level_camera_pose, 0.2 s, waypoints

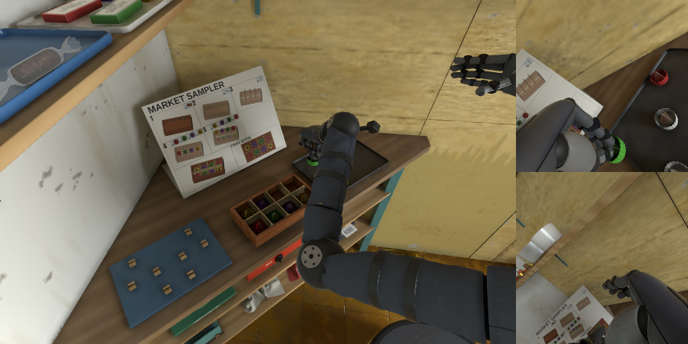R 409 275 526, -97 19 13, 13 0 99, 96, tips 15 -12 123, 21 106 124, 4 106 125, -13 107 122, -28 104 102. L 154 585 653, -10 99 6, 23 8 -97, 0, tips 15 -39 124, 24 -51 126, 7 -52 125, -10 -41 61, -21 -40 55. Camera 693, -2 71 71, 100 3 0
R602569382403519513513500599096t500500500i500500500m500500500r500500500l500500500 L538646413490599506523508403000t500500500i500500500m500500500r500500500l500500500

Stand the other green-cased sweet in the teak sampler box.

L529647405488599504536509407000t500495498i499503499m500503499
